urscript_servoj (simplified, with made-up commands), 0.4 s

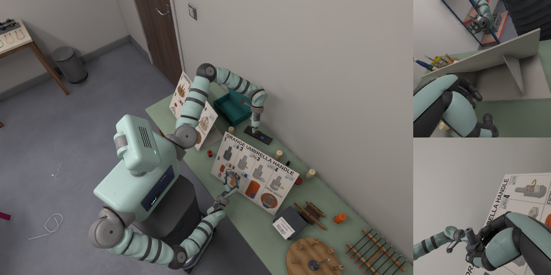R joints 56 -2 -91 68 -116 -49 -55, 262 278 251, -58 64 50, 73 68 -2, 20, tips 15 21 105, 18 54 105, 3 54 105. L joints 65 127 -101 98 -50 68 64, 224 575 249, -12 11 -99, -57 80 16, 16, tips 14 -19 90, 14 -59 92, 6 -37 62. Torso joints 301. Base. Camera 494 -172 1382, -33 42 -84, 83 55 -5
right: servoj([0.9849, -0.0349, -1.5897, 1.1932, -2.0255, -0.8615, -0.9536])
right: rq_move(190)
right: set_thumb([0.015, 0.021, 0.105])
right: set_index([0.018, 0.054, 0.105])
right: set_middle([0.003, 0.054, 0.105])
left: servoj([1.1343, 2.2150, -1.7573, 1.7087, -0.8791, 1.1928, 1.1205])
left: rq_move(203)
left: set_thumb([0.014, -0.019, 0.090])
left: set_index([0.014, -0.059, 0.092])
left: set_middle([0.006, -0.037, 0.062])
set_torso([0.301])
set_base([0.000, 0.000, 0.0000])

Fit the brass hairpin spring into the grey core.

right: servoj([0.9847, -0.0345, -1.5898, 1.1935, -2.0257, -0.8627, -0.9528])
right: rq_move(236)
right: set_thumb([0.015, 0.040, 0.099])
right: set_index([0.017, 0.041, 0.100])
right: set_middle([0.004, 0.050, 0.103])
left: servoj([1.1596, 2.0628, -2.0758, 1.5069, -0.3983, 0.8874, 0.9789])
left: rq_move(204)
set_base([0.000, 0.000, -0.0002])
